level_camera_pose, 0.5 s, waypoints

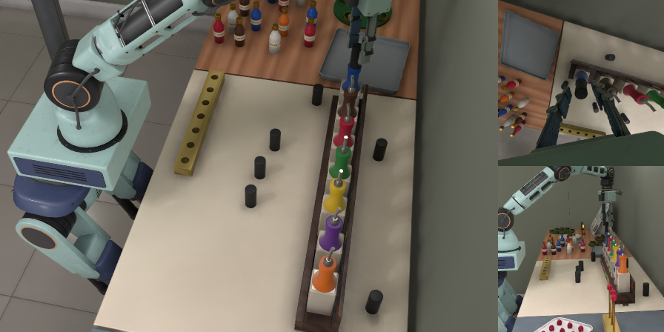R 249 875 1065, 0 100 1, 32 1 -95, 48. Base. Camera 1903, 0 77 63, 100 0 0
R562719516500600501532501405048 B500500500

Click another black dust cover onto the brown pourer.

R561708517500600501530501405048
